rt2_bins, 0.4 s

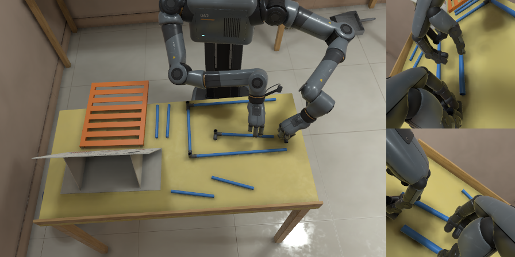R 494 194 845, -1 1 -100, 100 3 -1, 29, tips 17 24 124, 26 70 125, 6 69 125, -13 40 67. L 494 317 825, -3 2 -100, -47 88 3, 8, tips 17 -34 124, 25 -59 125, 6 -58 125, -14 -43 56. Base. Camera 1207 94 2051, -49 -12 -86, -14 99 -6

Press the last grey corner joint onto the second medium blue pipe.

0 128 128 128 128 128 128 179 128 128 128 128 128 128 128 128 128 128 128 128 128 128 123 128 128 128 255 128 127 127 128 128 128 128 128 128 128 128 128 128 128 128
